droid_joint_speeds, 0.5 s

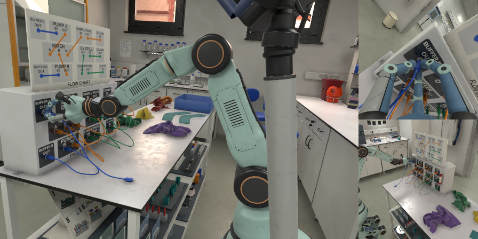R joints 0 8 107 -8 -23 74, 670 15 233, 97 6 -24, 15 -92 37, 12, tips 0 -14 147, 11 7 147, -13 8 147. Torso joints 145. Base. Camera 25 657 455, 26 -93 -25, -95 -29 8

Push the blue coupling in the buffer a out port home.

[0.00, 0.01, -0.01, 0.00, 0.00, 0.00, 0.72, 0.000, 0.067, -0.056, -0.078, -0.045, -0.091, 0.080, -0.046, -0.088, 0.000, 0.000, 0.000, 0.000]
